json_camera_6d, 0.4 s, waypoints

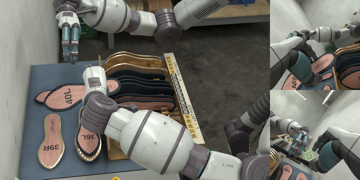R -205 -107 1267, 4 100 -4, 9 -4 -100, 36, tips 21 30 153, 30 86 155, 6 86 155. L -125 -7 1257, -12 21 97, 21 96 -18, 53, tips 23 -19 153, 30 -92 154, 6 -92 155. Base. Camera 993, 1 -75 -66
{"right": {"position": [-0.205, -0.107, 1.267], "rotation": [0.995, -0.033, 0.090, 0.089, -0.042, -0.995], "gripper": 0.036, "thumb": [0.021, 0.030, 0.153], "index": [0.030, 0.086, 0.155], "middle": [0.006, 0.086, 0.155]}, "left": {"position": [-0.125, -0.007, 1.257], "rotation": [0.970, -0.184, 0.161, 0.212, 0.961, -0.179], "gripper": 0.053, "thumb": [0.023, -0.019, 0.153], "index": [0.030, -0.092, 0.154], "middle": [0.006, -0.092, 0.155]}, "base": [0.000, 0.000, 0.000]}

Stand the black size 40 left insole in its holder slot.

{"right": {"position": [-0.204, -0.096, 1.252], "rotation": [0.995, -0.025, 0.098, 0.096, -0.069, -0.993], "gripper": 0.035, "thumb": [0.021, 0.030, 0.153], "index": [0.030, 0.086, 0.155], "middle": [0.006, 0.086, 0.154]}, "left": {"position": [-0.103, -0.009, 1.258], "rotation": [0.993, -0.063, 0.102, 0.066, 0.997, -0.032], "gripper": 0.038, "thumb": [0.024, -0.042, 0.149], "index": [0.030, -0.078, 0.152], "middle": [0.006, -0.083, 0.153]}, "base": [0.000, 0.000, 0.000]}
